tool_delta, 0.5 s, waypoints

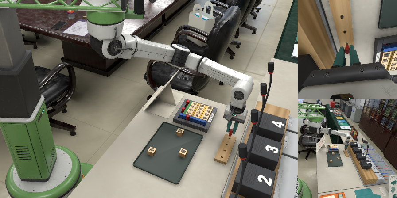R 416 966 1044, 0 100 0, -90 0 43, 18. Base. Camera 1042, 2 61 80, 100 -3 0

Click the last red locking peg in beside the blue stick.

R475614467500500500482 B500500500
